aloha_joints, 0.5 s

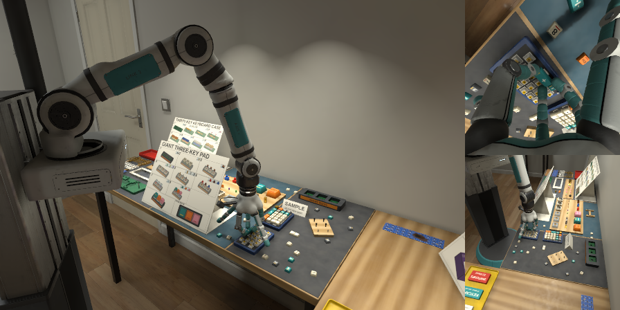R joints -4 59 103 1 18 -30, 547 33 41, 0 0 -100, 84 54 0, 29, tips 0 -21 147, 109 -35 133, 14 19 146, -13 18 147, -109 -36 133. Torso joints 872. Base. Camera 255 -787 644, 26 90 -34, 96 -29 -2
[-0.064, 1.030, 1.793, 0.017, 0.317, -0.525, 0.18, 0.000, -0.021, 0.147, 0.109, -0.035, 0.133, 0.014, 0.019, 0.146, -0.013, 0.018, 0.147, -0.109, -0.036, 0.133, 0.872, 0.000, 0.000, 0.000]

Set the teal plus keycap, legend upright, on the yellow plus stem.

[-0.065, 1.033, 1.793, 0.018, 0.313, -0.524, 0.17, 0.000, -0.020, 0.146, 0.111, -0.036, 0.131, 0.013, 0.019, 0.146, -0.012, 0.017, 0.146, -0.112, -0.036, 0.130, 0.872, 0.000, 0.000, 0.000]
